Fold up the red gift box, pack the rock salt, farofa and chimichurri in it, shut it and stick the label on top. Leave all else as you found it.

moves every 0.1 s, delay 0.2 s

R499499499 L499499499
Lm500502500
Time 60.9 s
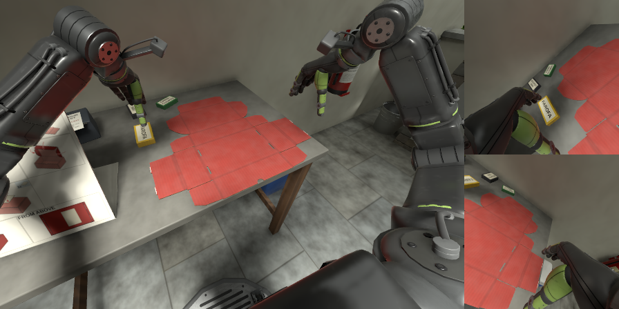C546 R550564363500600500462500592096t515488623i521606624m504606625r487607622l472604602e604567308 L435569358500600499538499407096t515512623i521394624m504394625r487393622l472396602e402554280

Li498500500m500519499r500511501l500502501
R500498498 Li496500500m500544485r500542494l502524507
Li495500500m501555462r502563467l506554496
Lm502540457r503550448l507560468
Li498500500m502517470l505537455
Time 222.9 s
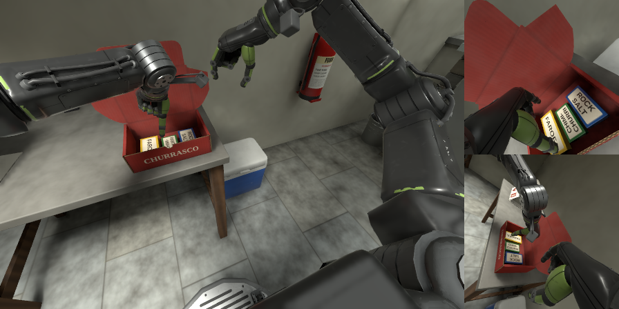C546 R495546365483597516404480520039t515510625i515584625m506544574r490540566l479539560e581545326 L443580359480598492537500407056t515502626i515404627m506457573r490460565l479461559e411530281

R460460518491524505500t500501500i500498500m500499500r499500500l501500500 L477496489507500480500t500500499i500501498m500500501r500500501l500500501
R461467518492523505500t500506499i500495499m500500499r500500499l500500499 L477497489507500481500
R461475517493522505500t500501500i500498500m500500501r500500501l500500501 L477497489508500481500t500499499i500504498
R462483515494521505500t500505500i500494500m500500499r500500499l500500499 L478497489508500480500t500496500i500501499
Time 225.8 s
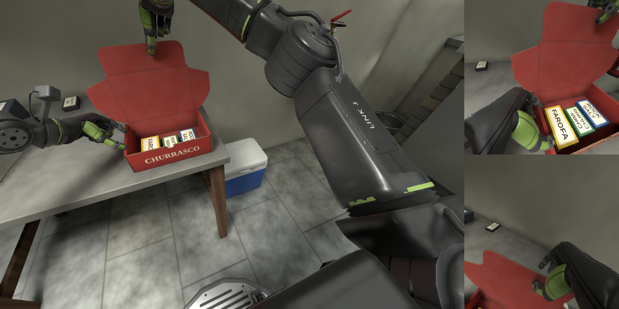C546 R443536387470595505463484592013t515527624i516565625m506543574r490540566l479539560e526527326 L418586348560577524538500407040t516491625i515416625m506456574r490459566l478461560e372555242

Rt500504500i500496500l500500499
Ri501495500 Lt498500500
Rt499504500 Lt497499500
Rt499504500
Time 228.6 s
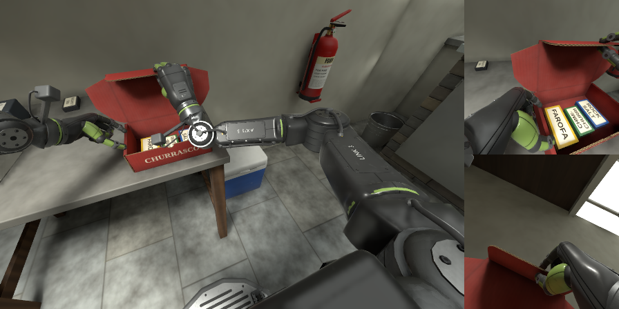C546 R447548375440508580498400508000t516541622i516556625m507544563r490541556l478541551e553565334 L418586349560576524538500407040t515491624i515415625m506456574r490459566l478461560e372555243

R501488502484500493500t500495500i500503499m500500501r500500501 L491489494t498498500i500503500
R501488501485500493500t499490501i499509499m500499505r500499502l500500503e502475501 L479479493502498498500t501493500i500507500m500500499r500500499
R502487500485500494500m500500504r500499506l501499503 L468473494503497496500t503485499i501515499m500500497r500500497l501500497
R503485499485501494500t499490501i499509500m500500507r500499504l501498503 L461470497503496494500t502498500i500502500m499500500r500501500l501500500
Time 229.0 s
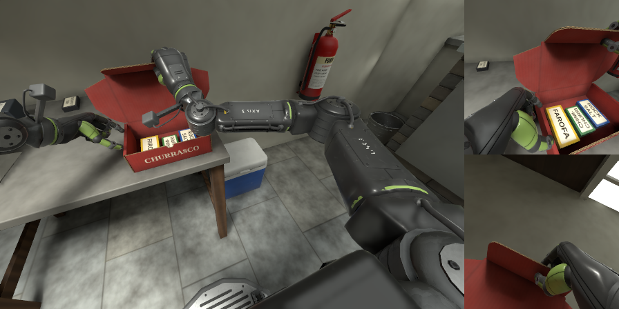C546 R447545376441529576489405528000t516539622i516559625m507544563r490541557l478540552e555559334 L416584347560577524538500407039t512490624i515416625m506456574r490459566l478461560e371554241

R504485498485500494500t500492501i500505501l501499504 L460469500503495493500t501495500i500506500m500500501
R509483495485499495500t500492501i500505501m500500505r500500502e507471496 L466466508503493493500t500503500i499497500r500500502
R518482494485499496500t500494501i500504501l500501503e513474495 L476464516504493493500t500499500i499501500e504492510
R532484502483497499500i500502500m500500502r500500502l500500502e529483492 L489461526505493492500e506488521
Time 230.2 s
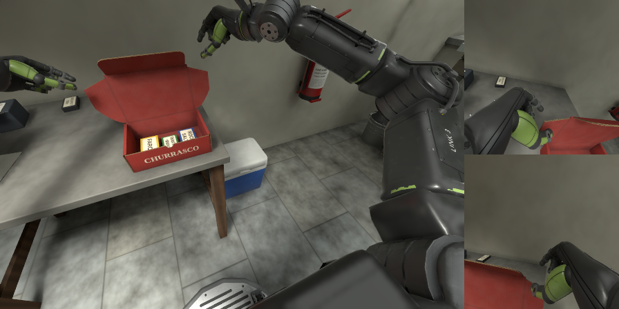C546 R481537389429569513479461590023t515520624i515574626m506543574r490540566l478539559e582543325 L394551362568558545556500417024t515481624i515426625m506456574r490460566l478461560e374547247

R501532524472501509500
R500522515481501506500
hold
hold
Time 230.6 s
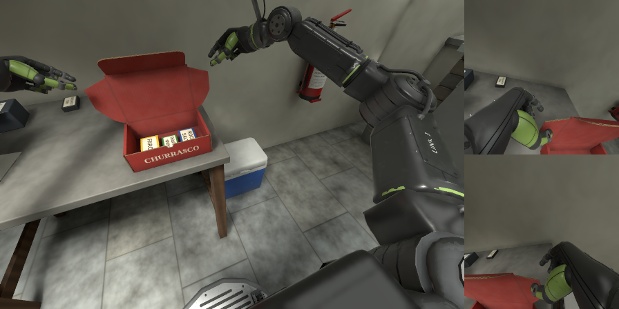C546 R483548399421560489482494598023t515520624i515574626m506543574r490540566l478539559e577547328 L394551362568558545556500417024t515481624i515426625m506456574r490460566l479461560e374547246

hold
hold
hold
hold
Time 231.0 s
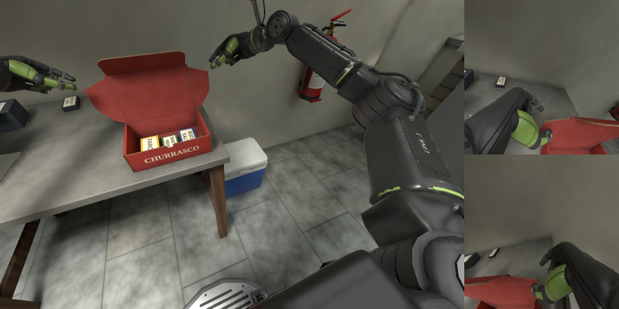C546 R483550400419557486483500599023t515520624i515574626m506543574r490540566l478539559e575548329 L394551362568558545556500417025t515481624i515426625m506456574r490460566l479461560e374547246

R500499500
hold
R500499499
hold
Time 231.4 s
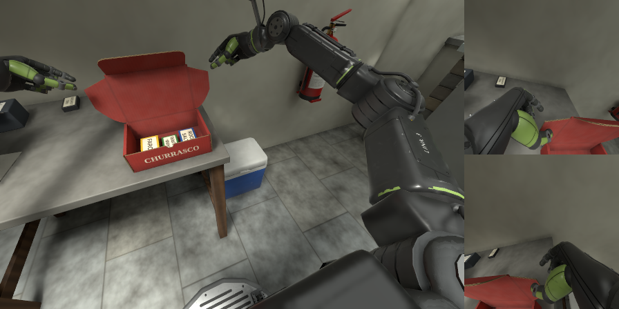C546 R483550400419558486483500599023t515520624i515574626m506543574r490540566l478539559e575548329 L394551362568558545556500417025t515481624i515426625m506456574r490460566l479461560e374547246

hold
R492505497t500503500i500496500 L507505505t500497500i500503500
R483511496t501510499i501489498m500500498r500500498l501501499 L514511511t500489498i501511498m500500498r500500498l500500498
R479514496t500504500i500496499m500501500r500501500l501500500 L516515514t500495500i500505500m500500501r501500500l501500500
R481513496t501513497i501488497m500500498r500501498l500500499e490501504 L515514513t500495499i500505499m499500500r501500500l501500500
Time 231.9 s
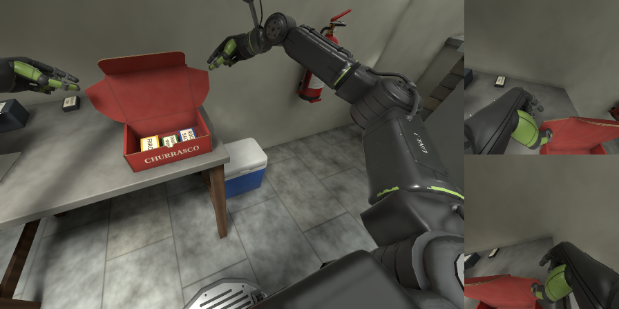C546 R480552400419558486483500599018t515523624i516569625m506543574r490540566l479539559e574549330 L397553364568558545556500417019t515477624i515430625m506456573r490460566l479461559e375547249

R487509496500501500500t500502501i499499501m500500501r500500501l500500501 L511509508500499500500t501486497i502513497m500500498r500499498l500500499
R493503496500503501500t500504499i500497499m499500500r500499500l500501500 L507503503501497500500t500498501i500503501m500500501r499500500l500500501
R497501497500504500500t501512496i502489496m500500498r500500498l500501498 L503500499501496500500t500501501i499500501r500500501l500500501
R499499498501504500500t502520493i503481493m500500497l501500497 L501499498500496500500t499502502i499499502m500500502
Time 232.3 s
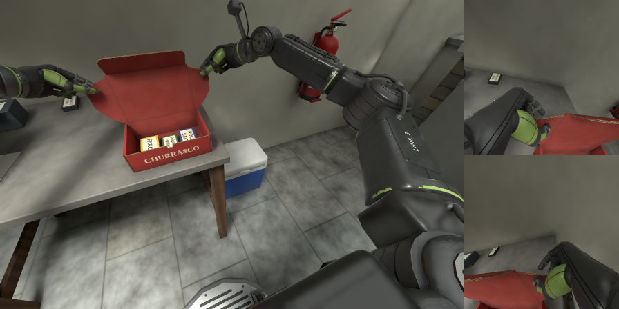C546 R474557398419557487484500599008t516531624i516563625m506543573r490540565l479539559e572550330 L401558368568558546556500417003t516467622i517440623m506457572r490459565l479461558e376549251

R501498499500505500500t503524490i504477491m500500497r500500497l501500498 L501498499500495500500t500498500i500504500
R501498499500505500500t503523489i504480490m500500497r500500497l501500498 L501499499500495500500t500496500
R501498499500505500500m500500497l500500498 L501499499500496500500t500495500i500505500
R501498498500504500500t503524489i504478489m500500497r500500497l500500498 L501498498500496500500i501504500
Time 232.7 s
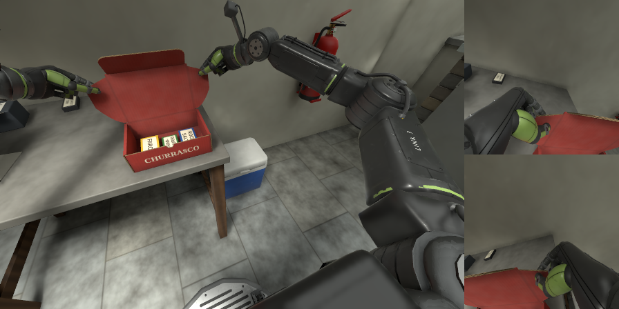C546 R473557398418557492491500600000t516540621i517553621m506543570r490540562l479540556e572549330 L402558369564557551562500422005t515468624i516440625m506457574r490460566l479461560e376547251

R501498498500504500500t504524489m500500497r500500497l500500498 L501499498500496500500t500496500i501505500
R501499497501504500500t504525488i505476487m500500497l500501498 L502500497500495500500t500496500
R502500490501511500500t504526488i505474486m500500497r500501498l500501498e506500498 L505500491500489501500t500496500i499500500
R503499483501519499500e507500498 L509500485500481502500t500496500e498499495
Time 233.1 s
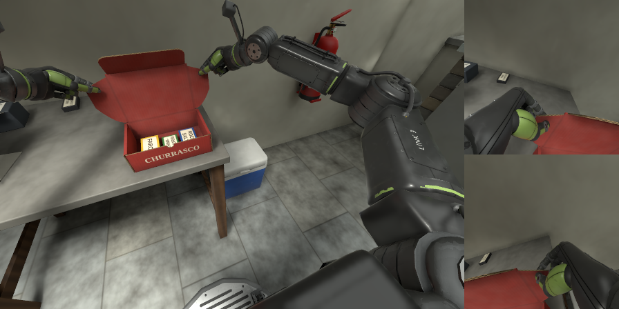C546 R474557398418557498497500600000t516541621i518553622m506544566r490540559l479540554e573547330 L402558368561557555567500426000t515463624i516445626m506457574r490460566l479461560e376546250

R502500481504524500500i505474485m500501498r499501499l500501498 L511499484503476502500t500496500i500499500
R499501482507526501500 L511500487506475503500t501493498i502511497m500500499r500500499l500500499
R496501480511525502500t506526487i506473484m500501499r499501499 L515500489509475506500t502481491i504525489m500500497r500500497l500500498
R492501477514523502500 L520501489512477509500t505470483i507536480l501500497
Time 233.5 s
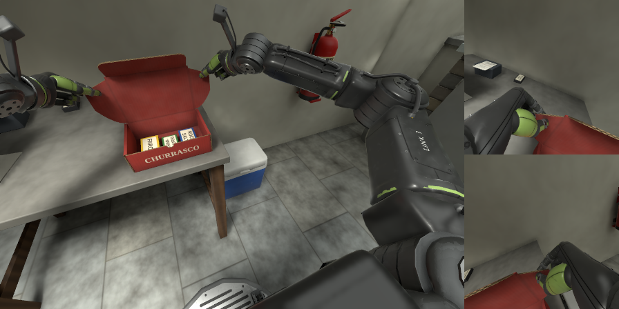C546 R475557393423556529531494595000t514542621i517554623m506545563r490541557l478542551e575548329 L404558363537557574588506452000t515459624i516443626m506457574r490460566l479461560e375546249

R487501475516519501500e468503509 L525501491513480511500t506469482i506535479m500500497r500500497
R481502475517516499500t506522488i506470482r500502499 L529501494512484512500t507471484i506535479m500500497r500500497l501499497e522503534
R478502477515512498500 L531501499510489511500t506473485m500500497e524502534
R477502481511508499500 L530501504507493509500m500500497r500500497l500500498e524502531
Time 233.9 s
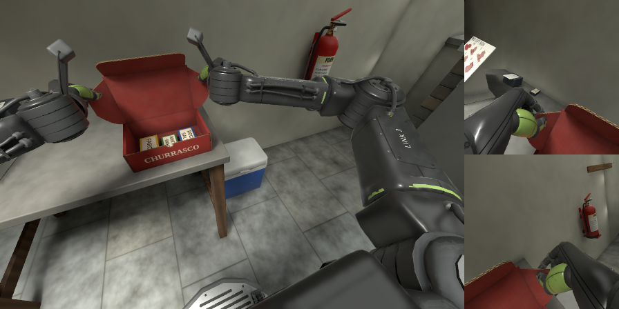C546 R474557386434547559556478580000t515544621i516555624m506545563r490542556l478542551e568548331 L410558360506547588595523481000t514455622i516444626m506457571r490460563l479461557e379548256

R482502488506503499500i506472484 L522503504504496505500t504472484m500500497r500500497l500500498e519503522
R488501492 L513501502
R492500494501498499500t498525487 Lt501471484m500500497r499499497l500499498
R492500495
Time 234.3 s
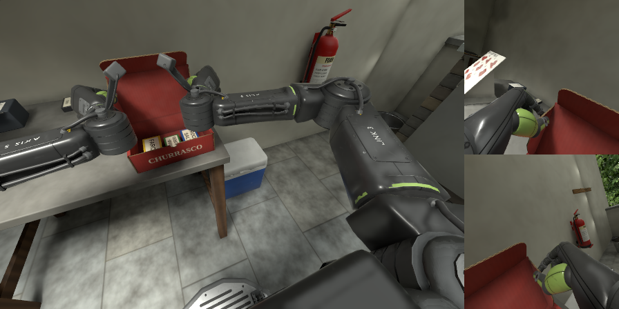C546 R468557382443538573565466568000t520542622i516555624m506545563r490543556l478542551e554549334 L417558360491538592594534495000t518457623i516444626m506456567r491460559l479460553e387549267

hold
R493500494t497523488 Lt500471484m500499498r500499499l500499499
R496503488t495518492i505476488 L510503496t499477488i506530484
R500508479500497500500t494514494i504479490 L514508487500502500500t498481491i505526487m500499498r500498499l500499499
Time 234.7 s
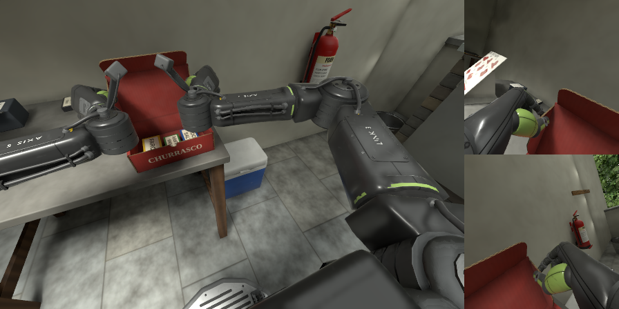C546 R468557382444538574566466567000t520542622i516555624m506545563r490543556l478542551e553549334 L417558360491538592594534496000t518457623i516444626m507456564r490459557l478459552e387549267

R502513475500497501500t494511495i504482492 L514513481t498484493i505524489
R503518476501496501500t494510496i503484493 L512517481501503500500t497486494i504522491
R504521479501495501500t495509496i503485494e509523498 L510521482501505500500t498487495i504521492e493521494
R505523481501494501500t495508496i503485494e512530498 L508524484501506500500t498487495i504519492e492528489
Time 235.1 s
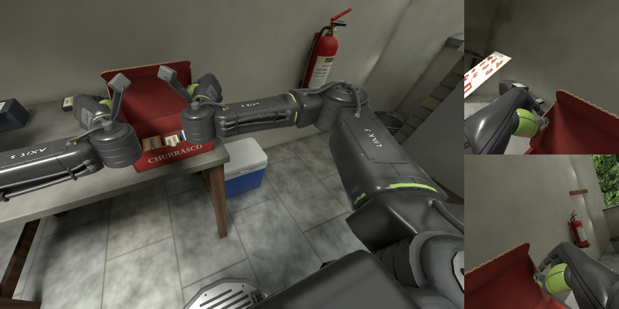C546 R471561374443535574566466567000t518540623i516556624m506545563r490543556l478542551e555553334 L420562353491535593594534496000t517458624i516444626m507455563r490457556l478458551e386552267

R505525484501494501500i503486494e514531496 L506527485501506499500t497487495e494530489
R505526486501494501500t495508497i502486495e514531494 L505528487501505499500t496487495i501518493e494532488
R504526487501494501500i502486495e514530493 L506525489502506500500i493516493e495531486
R505527489501494501500e515529491 L504528490501506501500e493529483
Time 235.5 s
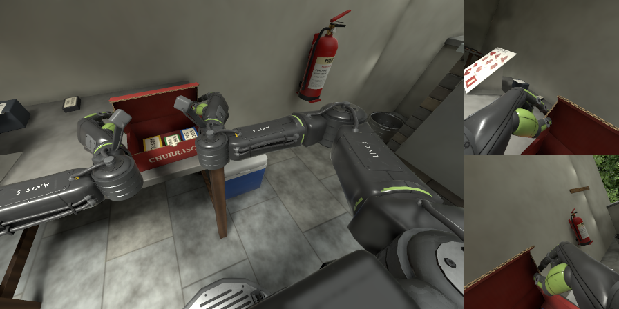C546 R474569368438531572564466569000t517539623i517557624m506545563r490543556l478542551e560563334 L422571346496531595594534493000t523462625i527445626m507455562r490457556l478458551e383562263

R502520493i502487495e512521493 L500522493i499515494e495521487
R499510497500497500500 L499512497499502500500
Ri501489495 Lt498486494
hold
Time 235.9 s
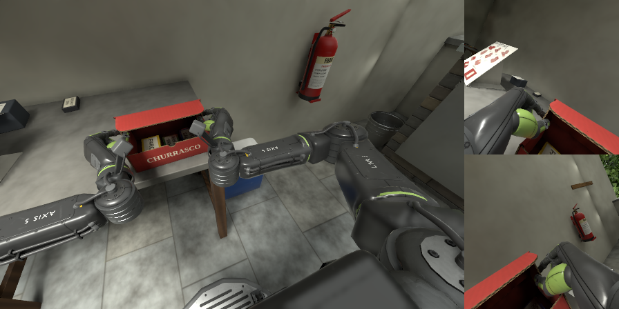C546 R476578365433528569560466572000t515537624i517554624m506545563r490543556l478542551e565574330 L423578342501527596593534489000t517461625i517445626m507455562r490457556l478458551e381573257

Rt499509497i502491497
Rt500504499i501496499
Rt500499500i500501500
R501501495t500497500i500502500e502505498
R506501489t499500500i500499500e505511495
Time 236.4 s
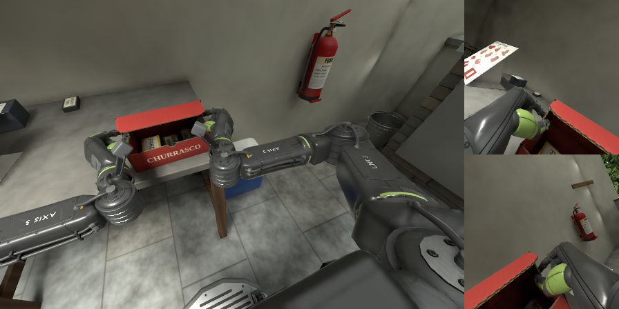C546 R476578365433527569560466572000t515537624i517555624m506545563r490543556l478542551e566575330 L423578343501527596593534489000t517462624i517446626m507455562r490457556l478458551e381573257

R513499483498499498500t500498500i500500499e513515492
R520495480498498497500t500498500i500500499e521511490
R526489487495493495500t500489500i499511500m500500502r500499502l500499501
R530482498492489491500t500495501i499506502m500499507r500498506l500498505
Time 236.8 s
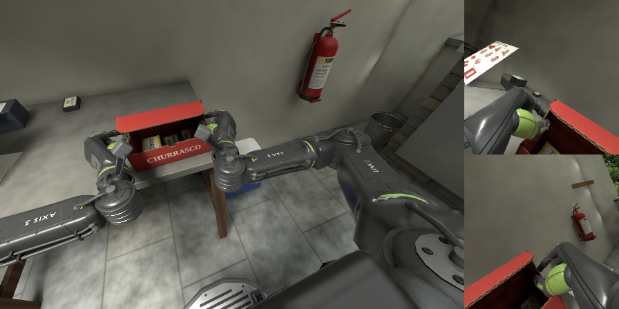C546 R479578360432530568559466574001t515535624i516558624m506545563r490543556l478542551e569578328 L423578342501527596593534489000t517462624i518446625m507455562r490457556l478458551e382573257

R530476503490486489500t500489501i499512502m500499505r500499504l500499504
R526474504489485488500t500497500i499503501m500499507r500498506l501499506
R517473505489485487500t500491500i499509500m500500505r500499505
R506473506489486485500t501500500i499500500m500500505r500498503l501499504
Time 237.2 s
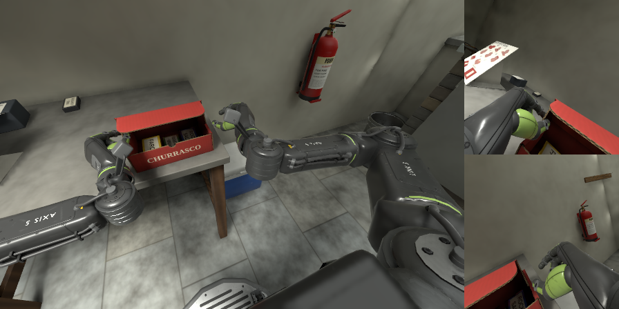C546 R492571358428547550541470586016t515525625i515569626m507544568r490542560l478540555e593566319 L423578342501527596593534489000t517462624i518446625m507455562r490457556l478458551e381573257

R492472506489487483500t500492500i500508500r500500502
R482471506490487482500t500499500i500501500
R476472505490487481500t500491500i500508500r500500501e467469521
R473474504490487480500t500499500i500501500e462468521
